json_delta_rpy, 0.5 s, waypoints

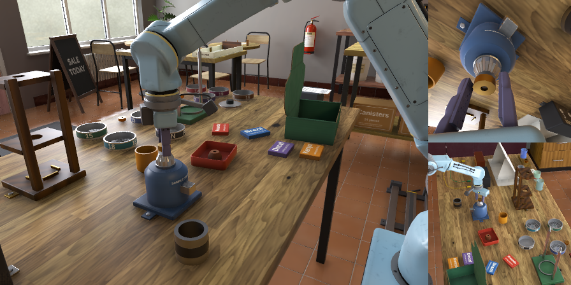R 575 120 135, 0 1 -100, -74 67 1, 36. Camera 181 581 401, 48 -79 -39, -86 -52 -1

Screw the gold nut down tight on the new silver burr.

{"arm": {"position": {"x": -4.0, "y": -17.6, "z": 0.8}, "rotation": {"roll": -0.4, "pitch": -0.6, "yaw": 60.8}}}
